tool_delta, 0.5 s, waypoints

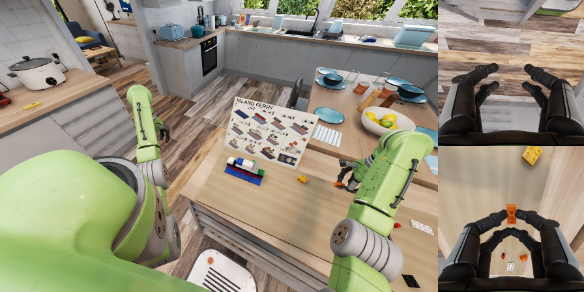R 516 553 273, 1 100 0, 35 -1 94, 9, tips 19 -11 146, 18 14 145, -18 4 145, -18 -6 146. L -295 538 495, 0 100 0, -42 0 -91, 43, tips 18 30 146, 18 -29 146, -18 -30 146, -18 30 147. Base. Camera 684, 0 75 66, 100 0 0

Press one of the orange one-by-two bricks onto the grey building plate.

R694483498501501506491t500526485i500464478m500465475r500535475 L500500500500500500501t500500500i500500500m500501500r500501500 B500500500
